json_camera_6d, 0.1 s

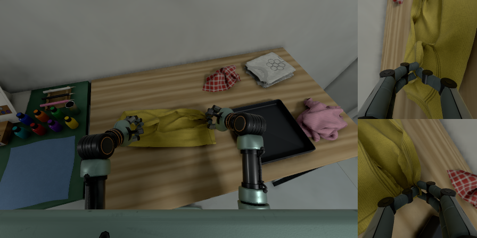R 131 -11 731, -35 -12 93, 36 -93 1, 0, tips 0 -5 142, 12 7 145, -12 6 144. L -159 27 679, 27 -21 94, 17 97 16, 0, tips 0 5 142, 12 -5 144, -12 -7 145. Base. Head 0 57. Camera 1449, 0 -54 -84
{"right": {"position": [0.131, -0.011, 0.731], "rotation": [-0.865, -0.340, -0.368, 0.362, -0.932, 0.010], "gripper": 0.000, "thumb": [0.000, -0.005, 0.142], "index": [0.012, 0.007, 0.145], "middle": [-0.012, 0.006, 0.144]}, "left": {"position": [-0.159, 0.027, 0.679], "rotation": [0.948, -0.118, -0.294, 0.172, 0.971, 0.164], "gripper": 0.000, "thumb": [0.000, 0.005, 0.142], "index": [0.012, -0.005, 0.144], "middle": [-0.012, -0.007, 0.145]}, "base": [0.000, 0.000, 0.000], "head": [-0.001, 1.002]}

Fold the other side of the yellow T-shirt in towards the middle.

{"right": {"position": [0.131, -0.007, 0.731], "rotation": [-0.844, -0.361, -0.397, 0.407, -0.913, -0.034], "gripper": 0.000, "thumb": [0.000, 0.014, 0.131], "index": [0.012, -0.010, 0.137], "middle": [-0.012, -0.010, 0.136]}, "left": {"position": [-0.159, 0.043, 0.689], "rotation": [0.945, -0.124, -0.302, 0.193, 0.958, 0.213], "gripper": 0.000, "thumb": [0.000, -0.014, 0.131], "index": [0.012, 0.010, 0.136], "middle": [-0.012, 0.011, 0.136]}, "base": [0.000, 0.000, 0.000], "head": [-0.001, 1.002]}
